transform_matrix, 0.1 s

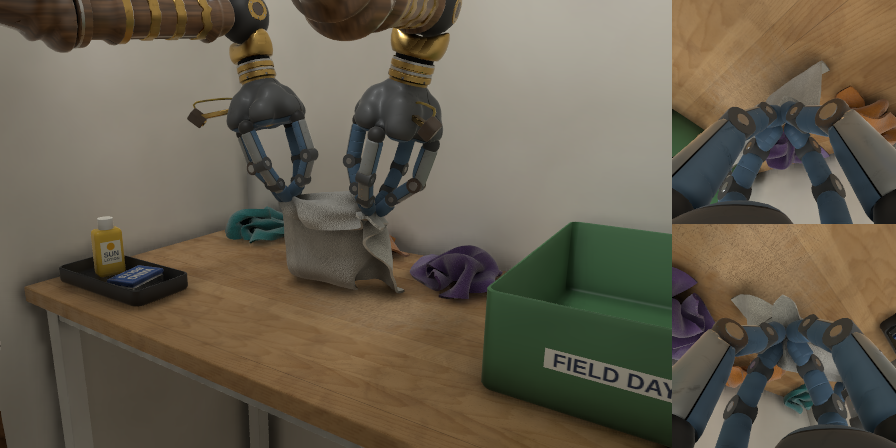R 549 -108 165, 0 26 -97, -1 96 26, 4, tips 0 -12 178, 15 2 179, 5 12 178, -15 0 179. L 549 59 165, 0 -26 -97, 0 97 -26, 4, tips 0 7 177, 5 -6 178, -1 -17 172, -18 -4 178. Base. Camera -181 -481 339, 83 50 -25, 52 -86 0
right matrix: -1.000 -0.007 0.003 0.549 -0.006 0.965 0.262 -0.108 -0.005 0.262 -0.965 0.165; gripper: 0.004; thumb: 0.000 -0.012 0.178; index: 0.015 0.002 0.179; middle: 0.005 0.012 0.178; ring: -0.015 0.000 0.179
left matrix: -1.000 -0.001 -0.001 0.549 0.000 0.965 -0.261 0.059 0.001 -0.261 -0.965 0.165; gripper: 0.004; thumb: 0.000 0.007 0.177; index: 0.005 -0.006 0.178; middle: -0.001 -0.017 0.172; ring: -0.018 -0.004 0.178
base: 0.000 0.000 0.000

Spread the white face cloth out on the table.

right matrix: -1.000 -0.004 0.006 0.532 -0.002 0.965 0.261 -0.108 -0.007 0.261 -0.965 0.149; gripper: 0.000; thumb: 0.000 0.011 0.163; index: -0.019 0.000 0.155; middle: 0.000 -0.019 0.155; ring: 0.019 0.000 0.154
left matrix: -1.000 0.000 -0.001 0.532 0.000 0.965 -0.260 0.059 0.001 -0.260 -0.965 0.149; gripper: 0.000; thumb: 0.000 -0.013 0.163; index: -0.028 0.000 0.153; middle: 0.000 -0.001 0.161; ring: 0.014 0.000 0.156
